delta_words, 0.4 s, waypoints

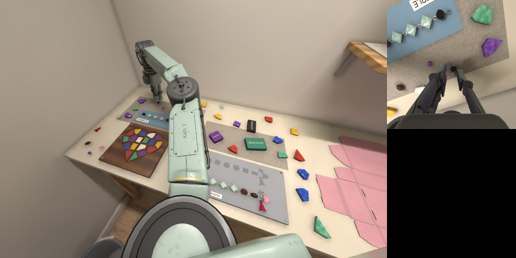R -212 459 655, 0 100 -1, -75 0 66, 23. Base. Head -11 49. Camera 1291, 0 75 66, 100 0 0

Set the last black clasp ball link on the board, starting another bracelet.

R left 4 down 29 away 5 cw 7 B500500500
